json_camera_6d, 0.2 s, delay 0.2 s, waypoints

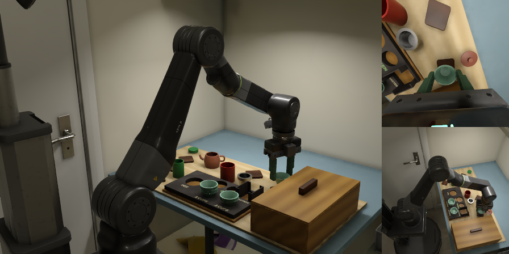R 290 152 1330, 2 95 32, 90 -16 41, 54. Base. Camera 641, -3 -95 -32
{"arm": {"position": [0.290, 0.152, 1.330], "rotation": [-0.440, -0.274, 0.855, 0.897, -0.158, 0.412], "gripper": 0.054}, "base": [0.000, 0.000, 0.000]}

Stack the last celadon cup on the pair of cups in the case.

{"arm": {"position": [0.272, 0.123, 1.309], "rotation": [-0.440, -0.274, 0.855, 0.898, -0.159, 0.411], "gripper": 0.049}, "base": [0.000, 0.000, 0.000]}
